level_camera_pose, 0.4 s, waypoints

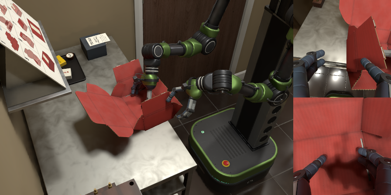R -39 1131 1035, -41 90 -15, -44 -5 90, 73, tips 0 -46 146, 12 44 146, -12 44 146. L 118 1040 896, -62 74 -27, -46 -6 88, 83, tips 0 52 145, 12 -48 147, -12 -48 147. Base. Camera 2013, 0 74 68, 100 0 0
R490783509459590485456495590073t500500500i500500500m500500500 L530760474438574473454494588083t500500500i500500500m500500500 B500500500

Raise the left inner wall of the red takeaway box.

R491786509459590488456492590077t500495500i500500501m500500501 L538738458440574469452497588096t500508499i500496500m500496500
